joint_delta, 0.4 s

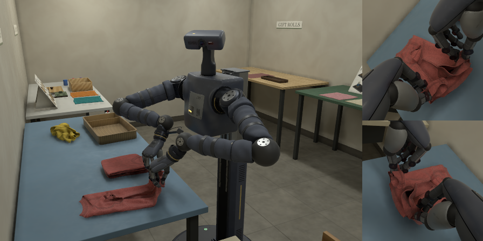R joints 75 17 -101 128 -149 85 -82, 367 59 95, -2 10 -99, 94 35 2, 1, tips 16 40 125, 22 54 126, 5 57 125, -12 48 122, -28 50 109. L joints 51 68 -72 135 49 -52 39, 398 161 97, -4 -9 -99, -82 57 -2, 1, tips 16 -37 125, 21 -53 126, 4 -53 126, -13 -47 122, -28 -49 109. Torso joints 694. Base. Camera 905 1227 724, -48 -83 -30, -87 50 -1

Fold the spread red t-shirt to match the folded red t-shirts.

R552538547466582450433499t505540477i497476488m500489495r500500500l500500500 L568451530446595451457499t504461479i497524489m500512494r500500500l500500500 B500500500
